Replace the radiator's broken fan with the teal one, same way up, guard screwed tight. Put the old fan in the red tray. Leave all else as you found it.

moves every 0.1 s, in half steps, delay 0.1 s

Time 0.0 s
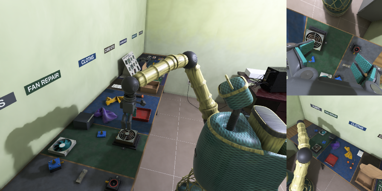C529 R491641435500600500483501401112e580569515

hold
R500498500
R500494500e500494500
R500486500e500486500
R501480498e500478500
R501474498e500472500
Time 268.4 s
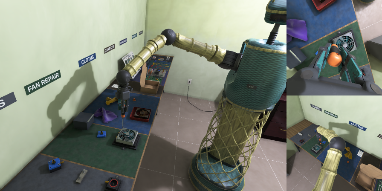C529 R477652486499600500548501412031e550543567

R498508499498612499500e506482474
R500508500498612499500e508480475
R500508500498614499500e509480473
R500508500498616499500e509480471
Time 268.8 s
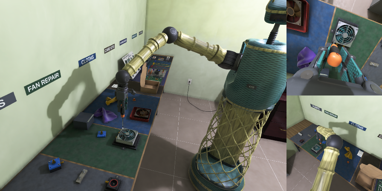C529 R476652486500600501469500405031e552539561

R500508500498616499500e511480468
R500508500498588499500e508486475
R501508498499542502500
hold
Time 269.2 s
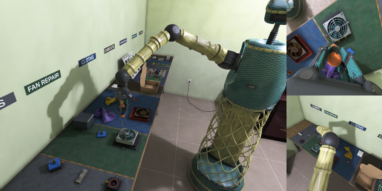C529 R476652486500600501411501454031e554534554

R500508500497502501500
hold
R500502500
R501494498
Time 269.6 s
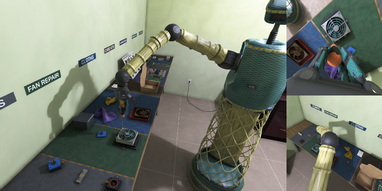C529 R476652486500600501409500458031e554534554

R499492497499470502500
R502492496499424502500e490516526
R504494497500394500500e486526538
R504498497500386500500
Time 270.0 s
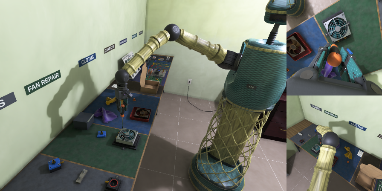C529 R476651486500600501423500436031e554535557

R502498496498388499500
R504500497500390500500e490526531
R505498498500390500500
R506498501500390500500
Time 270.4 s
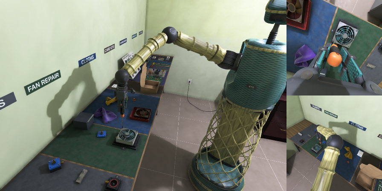C529 R476651485500600500496500400031e551540563

R504498500500392500500e493522523
R504498500500392500500
R504498500500390500500
R506498501499390502500e494518522
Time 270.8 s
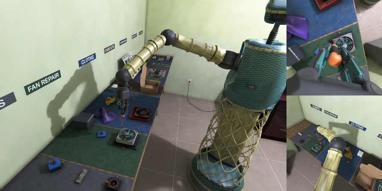C529 R476651485500600500570500428031e550545568

R505498503499390502500
R504498502500394500500e495522520
R504498502500396500500
R501500503500396500500
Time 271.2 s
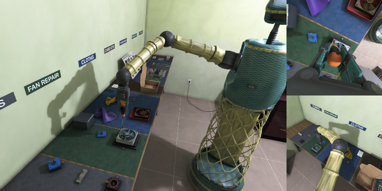C529 R477651486500600500600500501031e549549572

R502498501500394500500e496520513
R502496501500396500500
R503498504499396502500
R501498503499396502500e497514512
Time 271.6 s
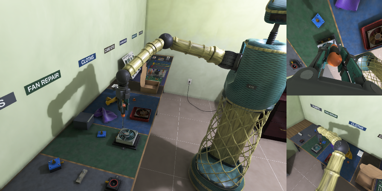C529 R477651486500600500571499571031e548553575

R501498503500396500500
R499498502500396500500
R499498502500394500500e497518510
R500498500500408500500
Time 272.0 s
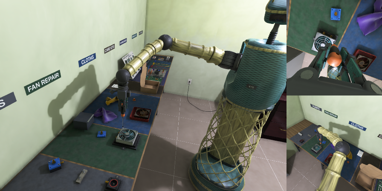C529 R477651487500600500501500600031e547555577

R500498500499448502500
hold
R503496499500498500500
hold
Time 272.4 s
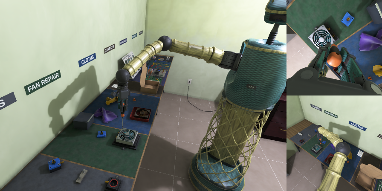C529 R476651487500600500459500591031e547557579

R503498499
hold
R504498502
R505500503
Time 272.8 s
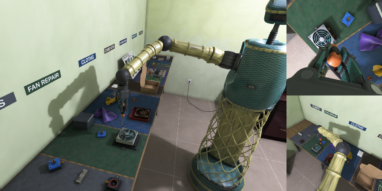C529 R476651487500600500459500591031e547557578

R504506502
R502510501
hold
hold
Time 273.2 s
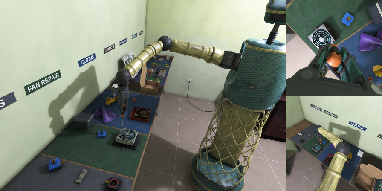C529 R477652487500600499459500591031e547557579

hold
R501504498501506498500
R501504498501542498500
R503504499501582498500e501494494
R505504498500602500500
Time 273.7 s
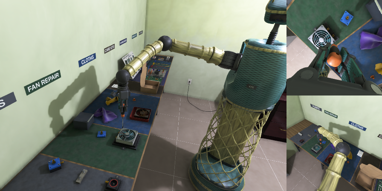C529 R476652487500600500471500596031e547557578

R505504498500606500500
R504504497501606498500e503490490
R502504496501606498500
R502504496500606500500
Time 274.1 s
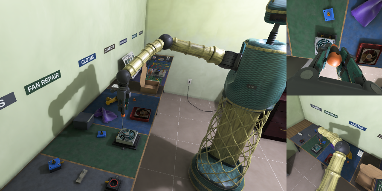C529 R477652487500600500545500589031e547554577

R504504497500606500500e502490492
R502504496500606500500
R499504497498606499500
R499504497500606500500
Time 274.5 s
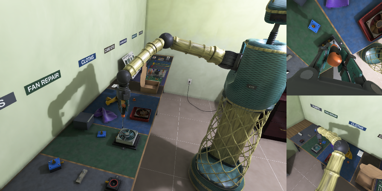C529 R477652486500600500595500532031e548551574

R500506496500608500500e504484482
R500506496500610500500
R498506499500612500500e504484482
R498506499500612500500
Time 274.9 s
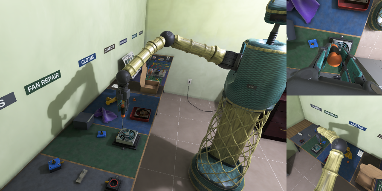C529 R477652486500600500590500455031e549547570

R498506499500610500500
R498506499500612500500e506482478
R500506500501612498500
R499506502501610498500
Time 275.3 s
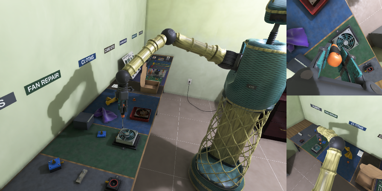C529 R476652486500600500529500404030e550543566

R500506500501610498500e509480471
R500506500501612498500
R502506501500614500500e509480473
R502506501500614500500
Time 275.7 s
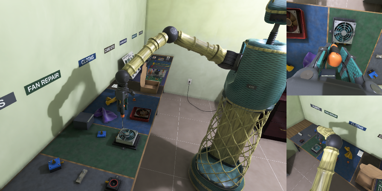C529 R476652486500600500450500414031e552538560

R502506501500590500500
R500506500501546498500
hold
R502506501500502500500
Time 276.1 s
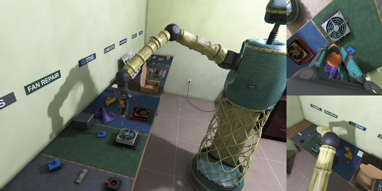C529 R476652486500600500409500458030e554534555

hold
hold
R501498498
R501490498500492500500
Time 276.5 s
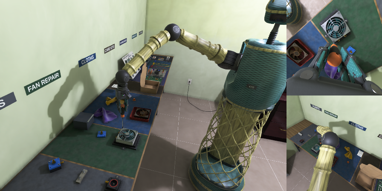C529 R476652487500600500409500459031e554534555

R503490499500452500500e494508522
R503492499500410500500e489520532
R503496499500392500500e487526531
R502498496500392500500
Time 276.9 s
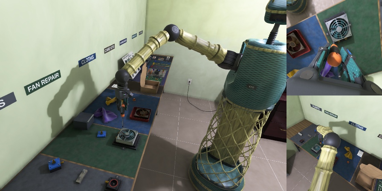C529 R476651486500600500428500430030e553536558

R504500495500390500500e491524531
R505498498499390502500
R504498500500392500500
R504496500500392500500e490526524
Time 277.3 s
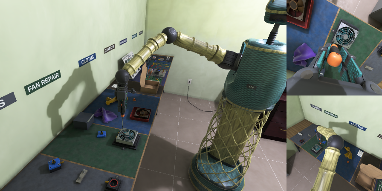C529 R476651486500600500502500400031e551540565

R505498498500390500500
R504500500500390500500
R504498500500390500500e494522522
R504498500500390500500
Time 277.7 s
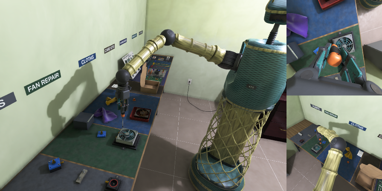C529 R477651486500600500574500432031e550545569

R504498502499392502500
R504498502499394502500e495520520
R503498504500394500500
R503498504500396500500
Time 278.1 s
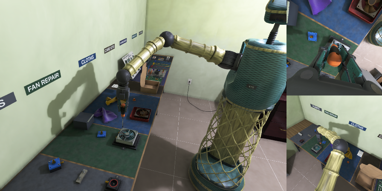C529 R477651486500600500600500506031e548549573

R502496501500396500500
R504498502500396500500e496518513
R502498501500396500500
R501498503500394500500
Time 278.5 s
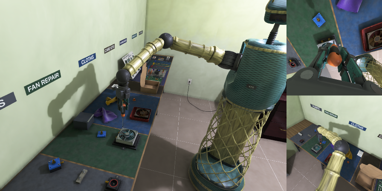C529 R477651487500600500567500574031e548553576

R499498502499396502500e497518512
R499498502499396502500
R501498503500394500500
R500496500500418500500
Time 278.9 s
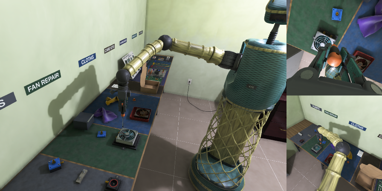C529 R477651487500600500495500600030e547556578

R501498498500460500500
hold
hold
hold
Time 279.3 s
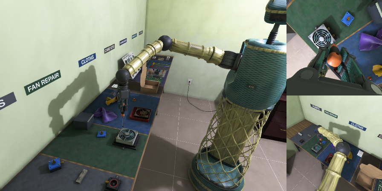C529 R476651487500600500459500591030e547557578

R502504501
R503510499500506500500
R503508499500542500500e499504497
R503502499500582500500e498500495
R505502498500602500500
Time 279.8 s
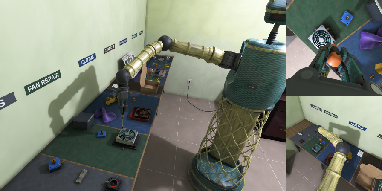C529 R477652487500600500471500596031e547557578

R504502497500606500500
R504502497500604500500e502488492
R502502496500604500500
R502504496500604500500
